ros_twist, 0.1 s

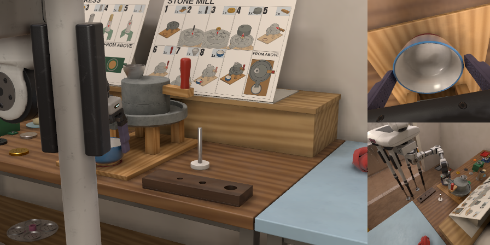R 655 74 57, 21 -4 -98, 20 98 0, 110. Camera -526 -517 435, 92 30 -24, 31 -95 -1

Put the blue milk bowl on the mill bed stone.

twist: {linear: {x: 0.001, y: 0.000, z: 0.130}, angular: {x: 0.00, y: 0.00, z: 0.00}}
gripper: {position: 0.110}
